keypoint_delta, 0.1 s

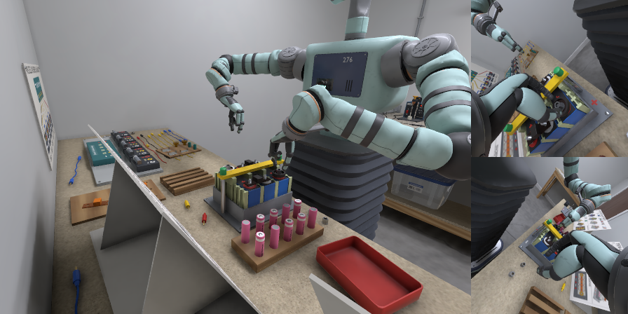R 4 191 818, 0 100 0, 57 0 -82, 14, tips 12 21 104, 13 58 105, 5 37 63. L 129 243 614, 0 100 0, 54 0 -84, 13, tips 13 -22 104, 13 -58 105, 5 -37 62. Base. Camera 378, 1 34 94, 100 -2 0

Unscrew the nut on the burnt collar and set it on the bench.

R500500500497500503502500496t500500500i500500500m500499500 L501507500496501503503501496t500501500i499500500m500501500 B500500500
